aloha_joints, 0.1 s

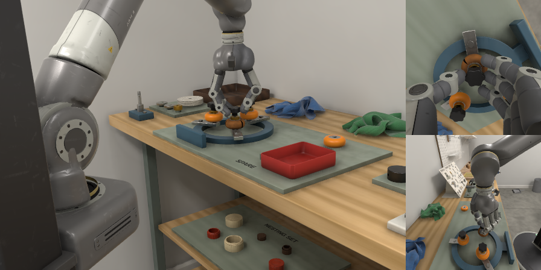R joints 13 34 9 79 -28 80 -131, 682 -70 105, 0 0 -100, -27 96 0, 29, tips 0 -25 175, 30 20 177, 0 27 179, -30 20 177. Torso joints 670. Base. Camera -459 -531 390, 86 43 -28, 43 -90 -6
[0.219, 0.594, 0.161, 1.373, -0.496, 1.399, -2.293, 0.19, 0.000, -0.025, 0.175, 0.030, 0.020, 0.177, 0.000, 0.027, 0.179, -0.030, 0.020, 0.177, 0.670, 0.000, 0.000, 0.000]

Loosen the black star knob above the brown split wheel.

[0.276, 0.602, 0.248, 1.369, -0.553, 1.408, -2.696, 0.09, 0.000, -0.021, 0.174, 0.030, 0.021, 0.177, 0.000, 0.020, 0.177, -0.030, 0.021, 0.177, 0.670, 0.000, 0.000, 0.000]
